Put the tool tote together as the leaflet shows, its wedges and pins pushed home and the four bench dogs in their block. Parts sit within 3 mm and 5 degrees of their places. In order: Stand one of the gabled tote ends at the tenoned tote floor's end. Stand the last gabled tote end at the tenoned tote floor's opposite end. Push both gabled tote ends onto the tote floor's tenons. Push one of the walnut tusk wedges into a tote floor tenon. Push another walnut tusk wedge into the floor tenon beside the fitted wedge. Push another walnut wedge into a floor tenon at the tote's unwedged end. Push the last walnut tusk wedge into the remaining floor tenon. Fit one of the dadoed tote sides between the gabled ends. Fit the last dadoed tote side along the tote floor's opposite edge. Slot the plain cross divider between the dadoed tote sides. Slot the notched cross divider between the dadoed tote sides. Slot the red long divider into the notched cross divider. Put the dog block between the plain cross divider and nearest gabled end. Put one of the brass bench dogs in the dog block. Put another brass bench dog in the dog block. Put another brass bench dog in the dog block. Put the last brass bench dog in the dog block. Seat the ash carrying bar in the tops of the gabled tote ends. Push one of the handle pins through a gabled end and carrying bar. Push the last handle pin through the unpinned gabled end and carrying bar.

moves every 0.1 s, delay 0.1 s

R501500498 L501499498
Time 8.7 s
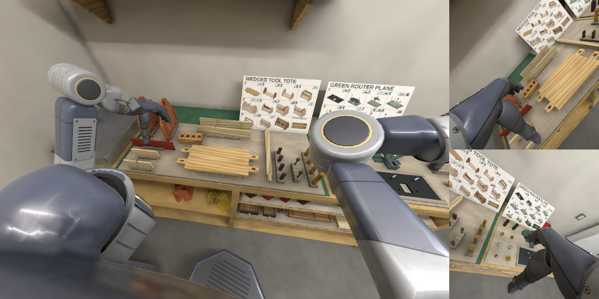C550 R627574313500600500541500591096t515488623i521606624m504606625r487607622l472604602e550551294 L442590348500600500459500409096t515512623i521394624m504394625r487393622l472396602e399599290 E524549

E490500
E468499
E445498
L500499499 E437498
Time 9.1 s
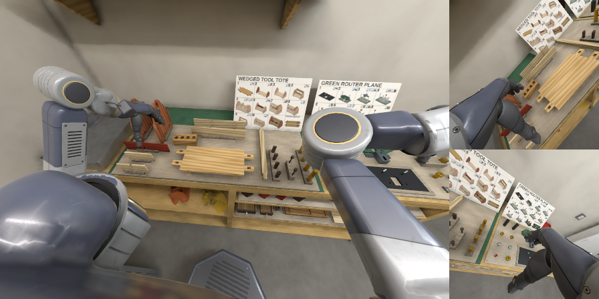C549 R621574322500600500534500594096t515488623i521606624m504606625r487607622l472604602e546551297 L434590343500600500466500406096t515512623i521394624m504394625r487393622l472396602e395599282 E520549

E452498
hold
hold
hold
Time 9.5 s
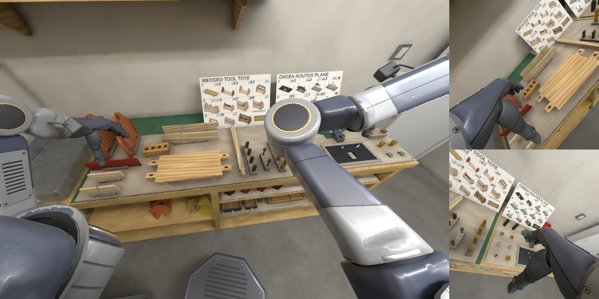C549 R601574344500600500515500599096t515488623i521606624m504606625r487607622l472604602e532551305 L413590328500600500485500401096t515512623i521394624m504394625r487393622l472396602e386600260 E509549

hold
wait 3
R500502499e500503500 L501502498e500503501
R500508499e500508500 L501507498e500508501
R501510499e500511500 L501510499e500511501
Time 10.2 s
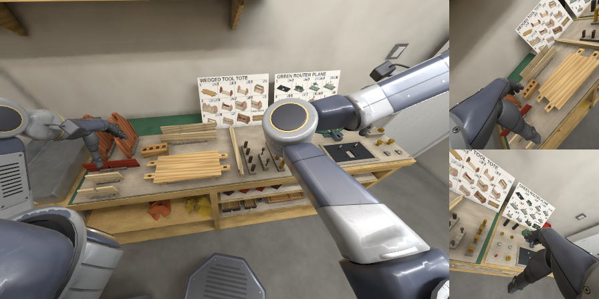C549 R600574344500600500515500599096t515488623i521606624m504606625r487607622l472604602e531550305 L412590327500600500486500401096t515512623i521394624m504394625r487393622l472396602e386599260 E509549

R501507498e501508500 L501507499e500507501
hold
hold
hold
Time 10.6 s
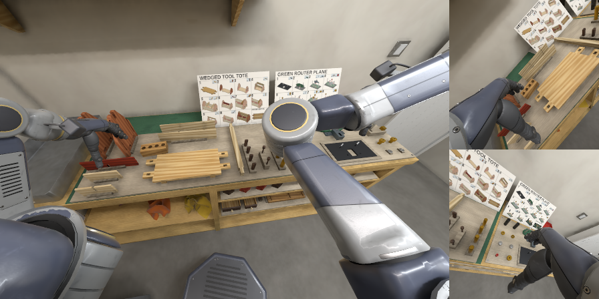C549 R600574344500600500515500599096t515488623i521606624m504606625r487607622l472604602e531551305 L412590327500600500486500401096t515512623i521394624m504394625r487393622l472396602e386600260 E509549

hold
R501500499
R502499499
R504497499501501500500 L501499499
R508494498502504499500e504504502
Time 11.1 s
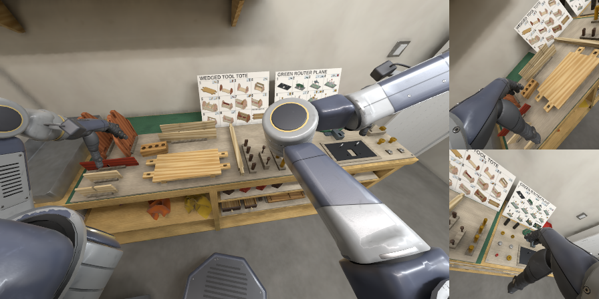C549 R601574344500600500515500599096t515488623i521606624m504606625r487607622l472604602e531551305 L412590327500600500486500401096t515512623i521394624m504394625r487393622l472396602e386600260 E509549

R512490496504506499500e506507503
R515485495505508498500e510509504
R518481495506510498500e511508504
R520477494508511497500e516511505
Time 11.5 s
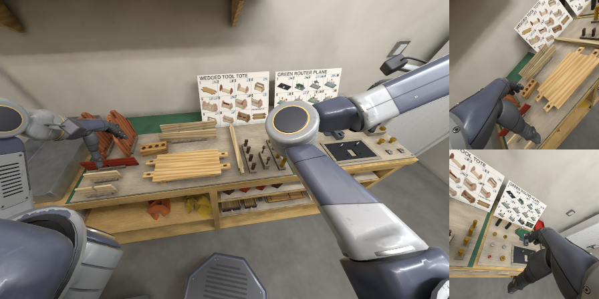C549 R606568343503600506525494597096t515488623i521606624m504606625r487607622l472604602e534553306 L412590327500600500486500401096t515512623i521394624m504394625r487393622l472396602e386600260 E509549

R522473493509513496500e518512505
R522470492510513496500e520514505
R521467492512513495500e524517505
R518464492513513494500e524517504
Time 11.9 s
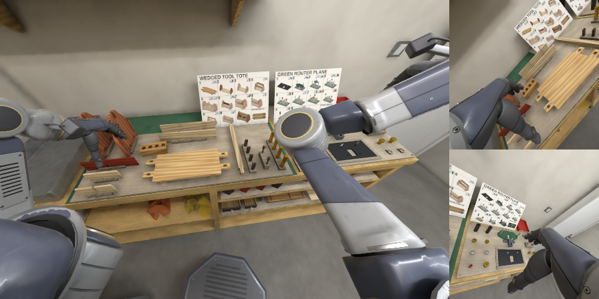C549 R615556341511598519542478588096t515488623i521606624m504606625r487607622l472604602e541558308 L412590327500600500486500401096t515512623i521394624m504394625r487393622l472396602e386600260 E509549

R514463492513512494500e527517502
R509463493513511494500e529520501
R503465495513509493500e531522499
R497468498512507492500e534522496
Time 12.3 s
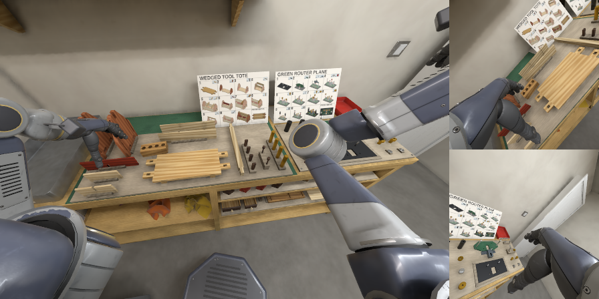C549 R621539339525591534554458573096t515488623i521606624m504606625r487607622l472604602e553565309 L412590327500600500486500401096t515512623i521394624m504394625r487393622l472396602e386600260 E509549

R492472501511505493500e535521494
R487479504509503493500e534520492
R483487507508501494500e532521490
R480494511506499495500e534520487
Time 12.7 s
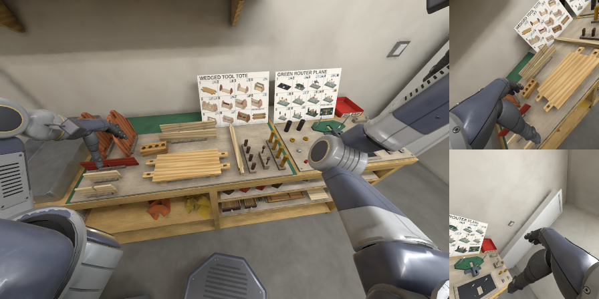C549 R616528341538581545552441562096t515488623i521606624m504606625r487607622l472604602e568575307 L412590327500600500486500401096t515512623i521394624m504394625r487393622l472396602e386600260 E509549

R478503512504498496500e535519484
R477513513502498497500e533519482
R477521514501498499500e529518481
R479529514499497500500e527516480
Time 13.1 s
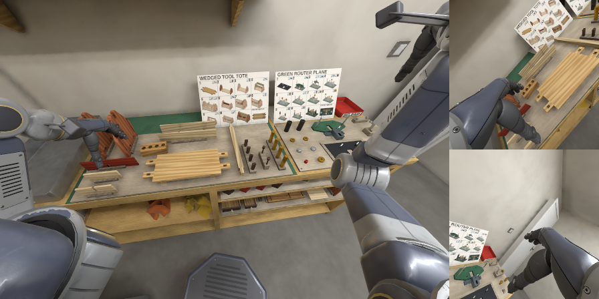C549 R606531348542576549547435559096t515488623i521606624m504606625r487607622l472604602e583583300 L412590327500600500486500401096t515512623i521394624m504394625r487393622l472396602e386600260 E509549

R480537513497496502500e525516479
R481543511495497504500e524514478
R483547508494497505500e523512477
R485550505493498505500e520512478
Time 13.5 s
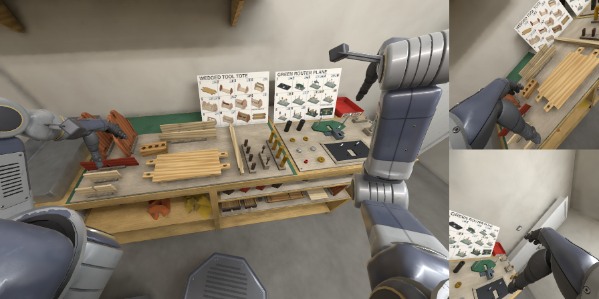C549 R597548354538580547547440565096t515488623i521606624m504606625r487607622l472604602e594590291 L412590327500600500486500401096t515512623i521394624m504394625r487393622l472396602e386600260 E509549

R487551501492498506500e517511479
R488550498492499507500e514510480
R489549495492499508500e512509481
R490546493492500508500e510508483
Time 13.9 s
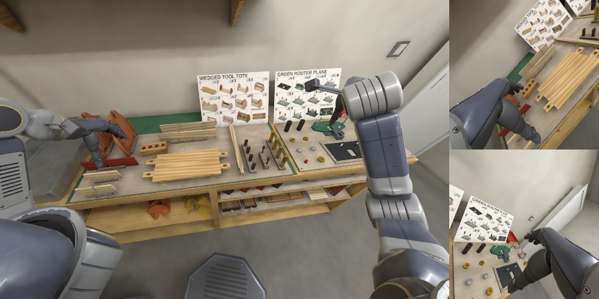C549 R591571354530588538550452572096t515488623i521606624m504606625r487607622l472604602e602595282 L412590327500600500486500401096t515512623i521394624m504394625r487393622l472396602e386600260 E509549

R492541492493501507500e508506485
R493536491493501506500e507505487
R494530491494500505500e506504489
R495524492495500504500e504504491
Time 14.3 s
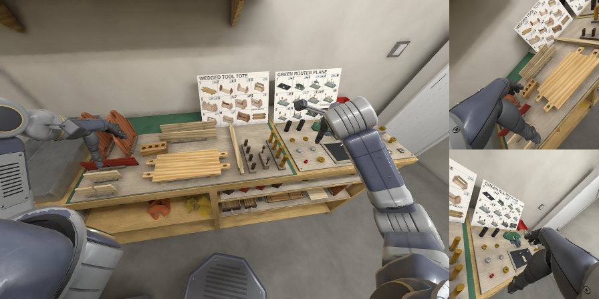C549 R586589351521594527555466576096t515488623i521606624m504606625r487607622l472604602e606598274 L412590327500600500486500401096t515512623i521394624m504394625r487393622l472396602e386600260 E509549

R497517493497501503500e502503494
R498510495498501502500e501501497
R499504497e501500499
R500501498499500501500
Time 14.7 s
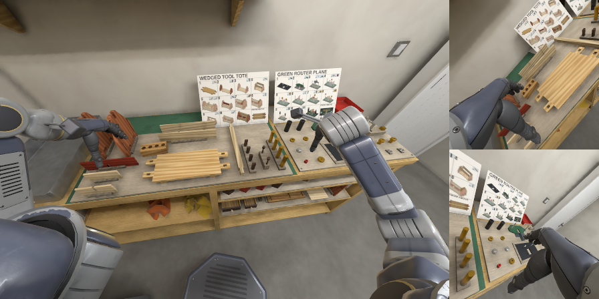C549 R585596348517596523557471577096t515488623i521606624m504606625r487607622l472604602e607600271 L412590327500600500486500401096t515512623i521394624m504394625r487393622l472396602e386600260 E509549

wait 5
R501499498
hold
hold
hold
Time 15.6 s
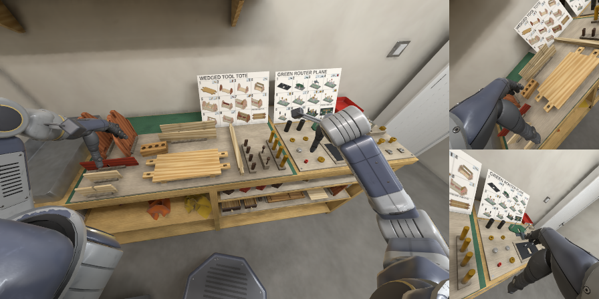C549 R585596348517596522557472577096t515488623i521606624m504606625r487607622l472604602e608600271 L412590327500600500486500401096t515512623i521394624m504394625r487393622l472396602e386600260 E509549

hold
L500502500
L500506501501500499500e500502492
L500511502502501498500e500503484
L500516502502501498500e501505480
L501521503503500497500e504508476
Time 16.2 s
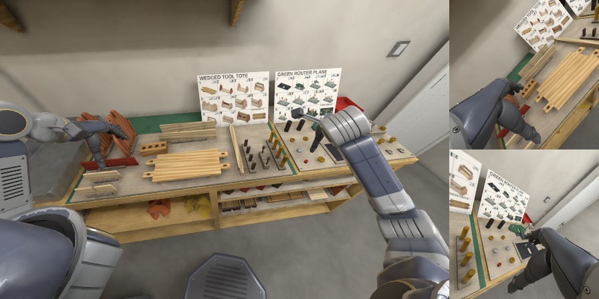C549 R585596348517596522557472577096t515488623i521606624m504606625r487607622l472604602e608600271 L412593328502600501485501401096t515512623i521394624m504394625r487393622l472396602e386600256 E509549

L502524503504500495500e506510472
L503527503505501494500e507510468
L505529503506500493500e510510466
L507529503508499491500e514511465
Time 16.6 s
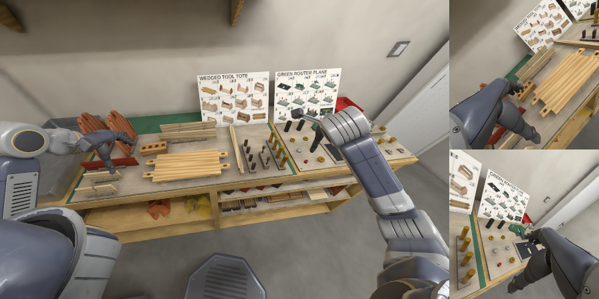C549 R585596348517596522557472577096t515488623i521606624m504606625r487607622l472604602e608600271 L413604330508599506484507401096t515512623i521394624m504394625r487393622l472396602e388604244 E509549

L509528502509498490500e517512465
L511526502510497490500e519511466
L513522502511496490500e521511468
L513518502512495490500e523511471
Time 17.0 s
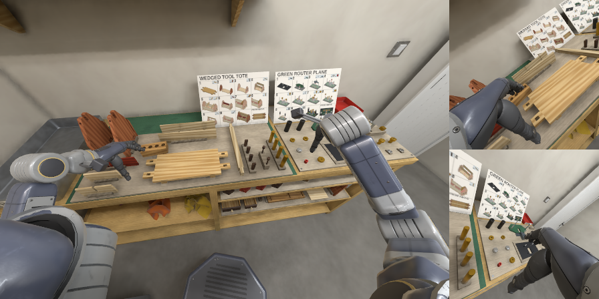C549 R585596348517596522557472577096t515488623i521606624m504606625r487607622l472604602e608600271 L417617333522596519489522403096t515512623i521394624m504394625r487393622l472396602e396609229 E509549

L513513503513494490500e524510475
R500499499 L512509503513493490500e524509479
L510506503512493491500e522508483
L508502503510493492500e519507487
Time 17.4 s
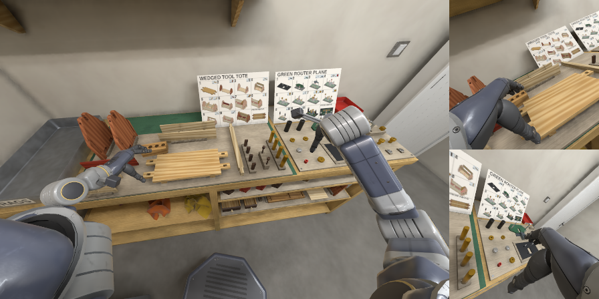C549 R585596348517596522557472577096t515488623i521606624m504606625r487607622l472604602e607600271 L423623335533586539502540408096t515512623i521394624m504394625r487393622l472396602e406613218 E509549

L507500503509494493500e517506490
L505499502508495494500e514505493
L503499501506496496500e510504495
L501499500503497498500
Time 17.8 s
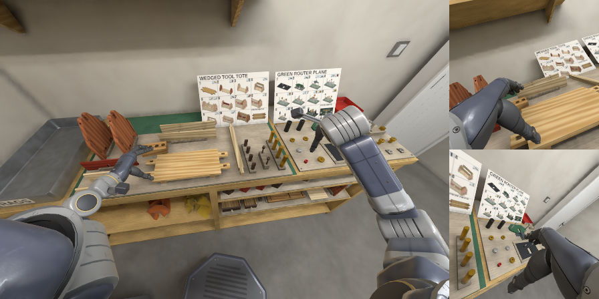C549 R585596348517596522557472577096t515488623i521606624m504606625r487607622l472604602e607600272 L426623337538576554516552416096t515512623i521394624m504394625r487393622l472396602e414616213 E509549

L501499500
hold
hold
hold
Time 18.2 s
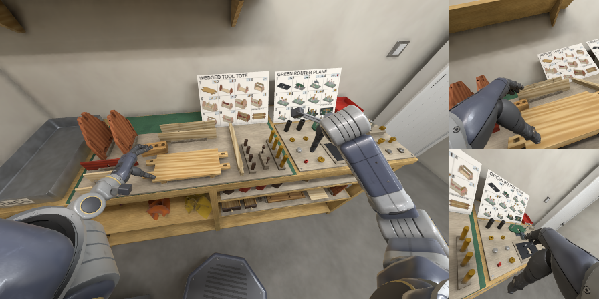C549 R585596348517596522557472577096t515488623i521606624m504606625r487607622l472604602e607600272 L427622338537574557519554418096t515512623i521394624m504394625r487393622l472396602e415617212 E509549

hold
hold
L499499498
hold
L500499498
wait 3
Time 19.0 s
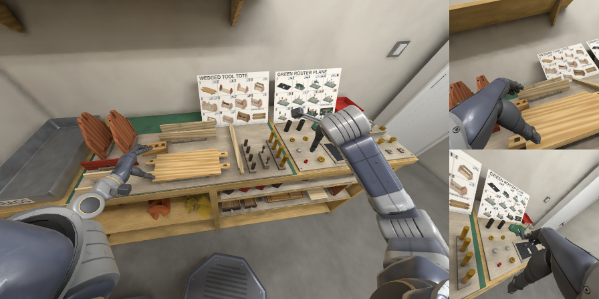C549 R585596348517596522557472577096t515488623i521606624m504606625r487607622l472604602e607600272 L427622338537574556519554418096t515512623i521394624m504394625r487393622l472396602e415616212 E509549

L502498499501501500500
L506495500502504501500e491495502
L512490501503508502500e482490504
L516485502504512503500e477488508
L521479502506514504500e472484512
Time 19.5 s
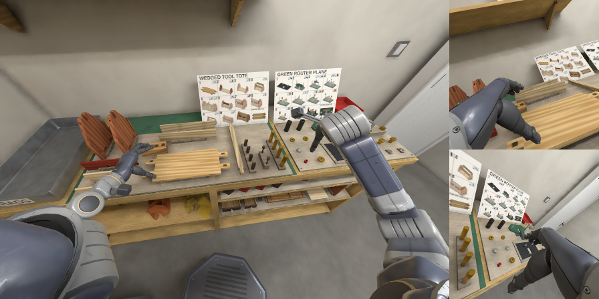C549 R585596348517596523557472577096t515488623i521606624m504606625r487607622l472604602e607600272 L430620338540573556513556418096t515512623i521394624m504394625r487393622l472396602e411614212 E509549

L526475503508516504500e468481516
L529471504509518504500e466479522
L530468504510518503500e468478526
L531466503511517503500e472479527
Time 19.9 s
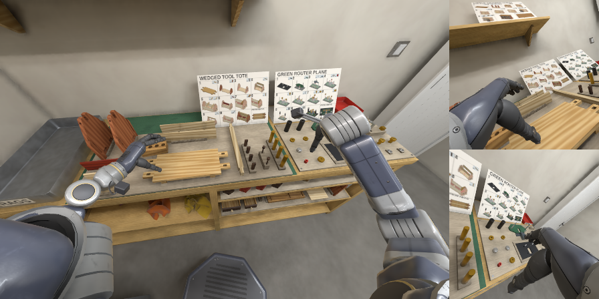C549 R585596348517596523557472577096t515488623i521606624m504606625r487607622l472604602e607600272 L441609340548570552489564424096t515512623i521394624m504394625r487393622l472396602e398606219 E509549

L531467502511515502500e476481528
L528470500509513501500e481484527
L523476499507511500500e486488523
L517483499506508500500e492492517
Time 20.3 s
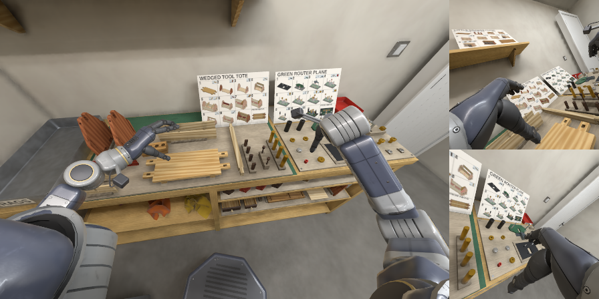C549 R585596348517596522557472577096t515488623i521606624m504606625r487607622l472604602e608600271 L454595341558565550470574439096t515512623i521394624m504394625r487393622l472396602e386596231 E509549

L509490499
hold
hold
hold
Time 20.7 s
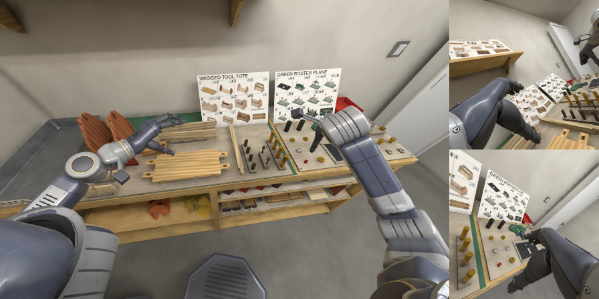C549 R585596348517596522557472577096t515488623i521606624m504606625r487607622l472604602e607600271 L459591341561562549466576445096t515512623i521394624m504394625r487393622l472396602e384594235 E509549

hold
L499503499
L497507498498499499500
L495511497496498498500
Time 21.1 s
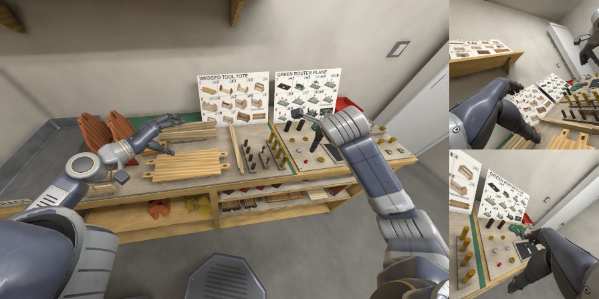C549 R585596348517596522557472577096t515488623i521606624m504606625r487607622l472604602e607600271 L459591341561562549466577445096t515512623i521394624m504394625r487393622l472396602e384595235 E509549

L493514496495497497500
L492518495495497496500
L492522494494496495500e513515485
L493526493492496495500e515516484
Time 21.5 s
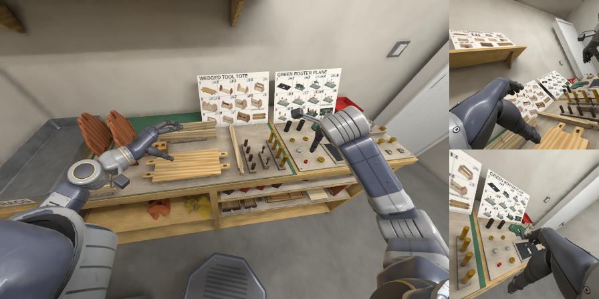C549 R585596348517596522557472577096t515488623i521606624m504606625r487607622l472604602e608600271 L456598340562562547472574439096t515512623i521394624m504394625r487393622l472396602e387598230 E509549

L495528492491496494500e517517483
L497529490491495492500e520517482
L500530489491495491500e523517481
L504529489491496491500e526518483
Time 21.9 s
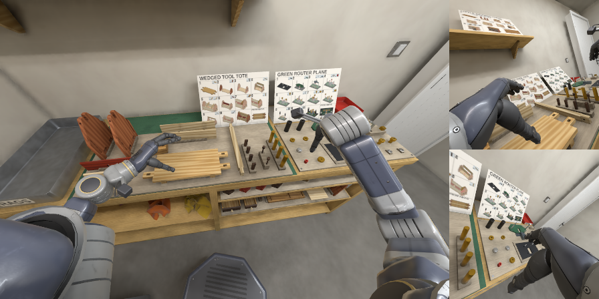C549 R585596348517596522557472577096t515488623i521606624m504606625r487607622l472604602e608600271 L454610337566561544484568428096t515512623i521394624m504394625r487393622l472396602e396605222 E509549

L509528489491497490500e529520485
L513526490492497489500e533521487
L518522492493498488500e536521490
L523517496495499487500e538521495
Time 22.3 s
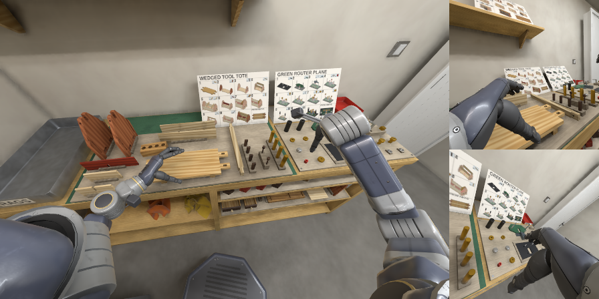C549 R585596348517596522557472577096t515488623i521606624m504606625r487607622l472604602e607600272 L458622332573556540499560420096t515512623i521394624m504394625r487393622l472396602e409615215 E509549

L527511499496500487500e539522500
L530504503497500488500e540522505
L531498508500501489500e540521511
L531491513502502490500e539519518
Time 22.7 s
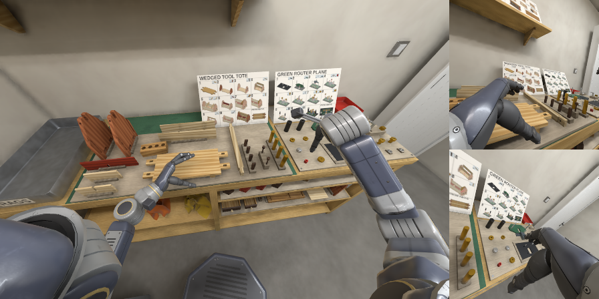C549 R585596348517596522557472577096t515488623i521606624m504606625r487607622l472604602e607600272 L470627332582543538511553416096t515512623i521394624m504394625r487393622l472396602e427624215 E509549

L530485516503504491500e537518524
L528479519505504493500e533517529
L524475523507504495500e528515534
L520471524508504498500e523512539
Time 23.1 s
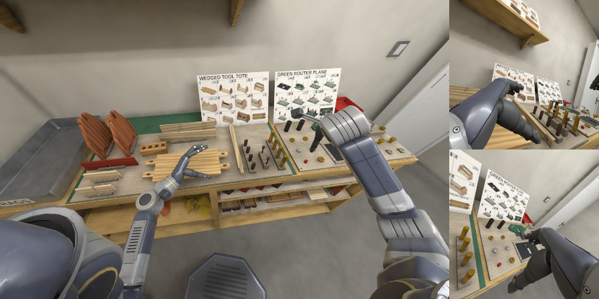C549 R585596348517596522557472577096t515488623i521606624m504606625r487607622l472604602e607600272 L483620340589529536515556418096t515512623i521394624m504394625r487393622l472396602e443632224 E509549

L515470524509504501500e516509541
L510470525509504504500
L505472524509504507500
L501475523509503510500e494501543
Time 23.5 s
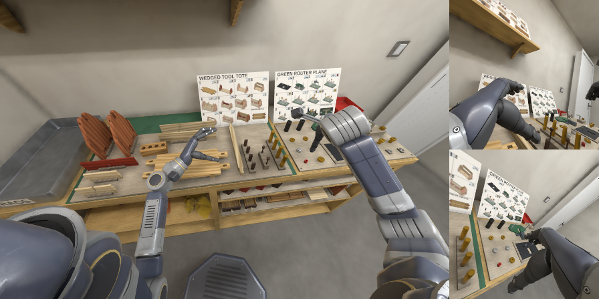C549 R585596348517596523557472577096t515488623i521606624m504606625r487607622l472604602e607600271 L491608351591525533509566426096t515512623i521394624m504394625r487393622l472396602e450637242 E509549

L495480522508502512500e485498541
L489485523507502516500e478496541
L485491520505501518500e474493536
L481497518503499518500e471491529
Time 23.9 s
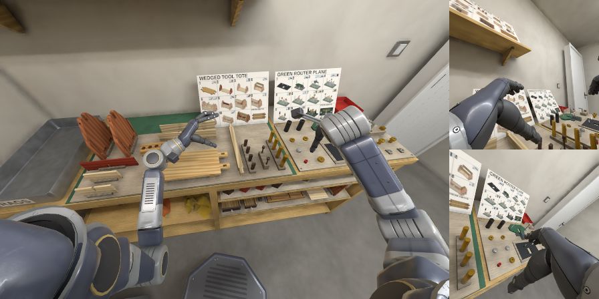C549 R585596348517596523557472577096t515488623i521606624m504606625r487607622l472604602e607600271 L489600361586538533493575434096t515512623i521394624m504394625r487393622l472396602e445636260 E509549

L476503516501498519500e468489524
L472508514500498520500e465487519
L468512513498497520500e464486515
L464515511497496519500e464485510
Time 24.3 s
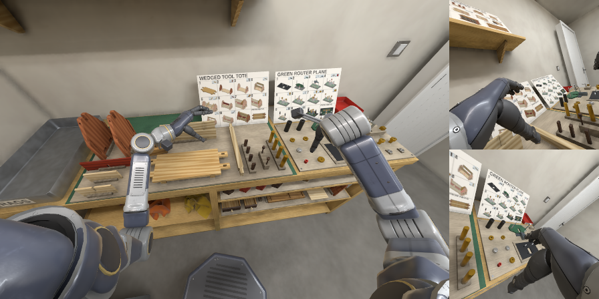C549 R585596348517596523557472577096t515488623i521606624m504606625r487607622l472604602e607600271 L479602369571561535472571435096t515512623i521394624m504394625r487393622l472396602e431632271 E509549

L461517508496495519500e465484505
L459518505495494519500e467483501
L458520502494494517500e470484499
L458519500494495516500e472484497
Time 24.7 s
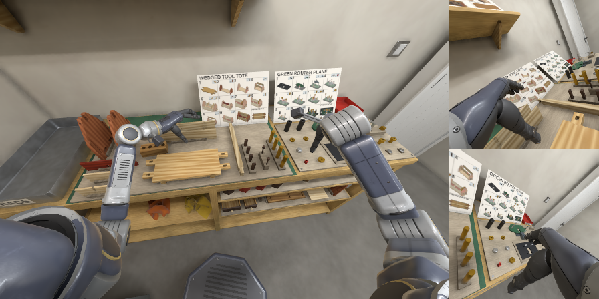C549 R585596348517596522557472577096t515488623i521606624m504606625r487607622l472604602e607600271 L461610373548580535458556428096t515512623i521394624m504394625r487393622l472396602e416625273 E509549

L460518498494495515500e475484496
L463516496494495513500e478486494
L466514495494495511500e481488494
L471512494495495509500e484489494
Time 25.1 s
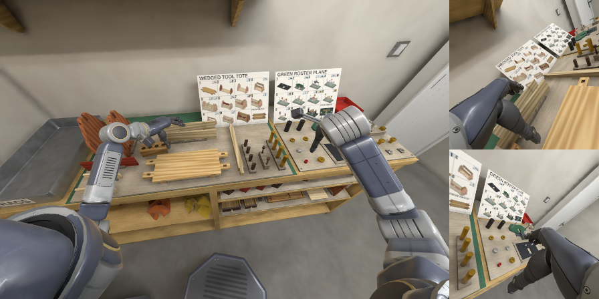C549 R585596348517596523557472577096t515488623i521606624m504606625r487607622l472604602e608600271 L443619372527592530454539420096t515512623i521394624m504394625r487393622l472396602e405618270 E509549

L476509494496496507500e488491495
L482506495497497506500e491493497
L488504496498498504500e494494498
L495502497
